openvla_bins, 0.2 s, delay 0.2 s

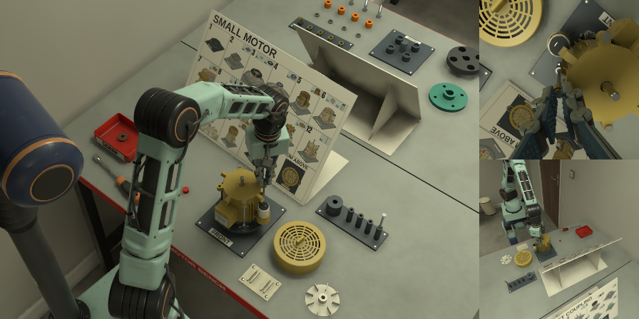R 65 48 1594, -1 62 79, -97 18 -15, 9. Base. Camera 1458, 1 -62 -78

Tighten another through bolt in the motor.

128 128 128 128 130 129 44 128 128 128
